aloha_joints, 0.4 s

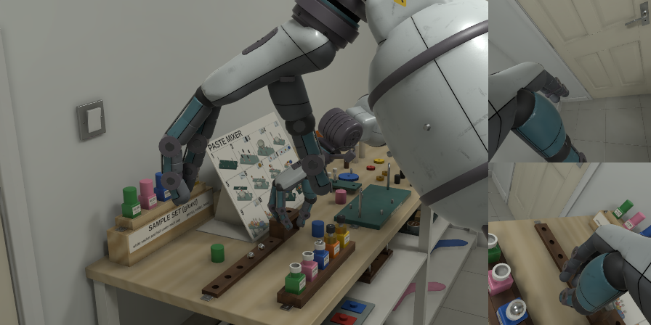R joints 77 86 -50 126 64 -58 39, 618 -397 124, 1 1 -100, 99 12 1, 12, tips 22 42 153, 34 73 155, 9 76 154. L joints 117 55 -35 99 70 -112 29, 698 398 518, 0 0 -100, -100 0 0, 119, tips 21 14 152, 30 -130 154, 6 -130 154. Torso joints 396. Base. Camera 681 991 733, 4 -95 -31, -100 -3 -3
[2.040, 0.958, -0.610, 1.724, 1.220, -1.954, 0.510, 1.00, 0.021, 0.014, 0.152, 0.030, -0.130, 0.154, 0.006, -0.130, 0.154, 1.348, 1.501, -0.872, 2.206, 1.117, -1.016, 0.683, 0.10, 0.022, 0.042, 0.153, 0.034, 0.073, 0.155, 0.009, 0.076, 0.154, 0.396, 0.000, 0.000, 0.000]

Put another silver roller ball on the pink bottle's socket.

[2.040, 0.958, -0.610, 1.724, 1.221, -1.955, 0.510, 1.00, 0.021, 0.014, 0.152, 0.030, -0.130, 0.154, 0.006, -0.130, 0.154, 1.367, 1.367, -0.927, 2.078, 0.829, -1.211, 1.083, 0.26, 0.021, 0.032, 0.153, 0.034, 0.083, 0.155, 0.009, 0.084, 0.155, 0.396, 0.000, 0.000, 0.000]
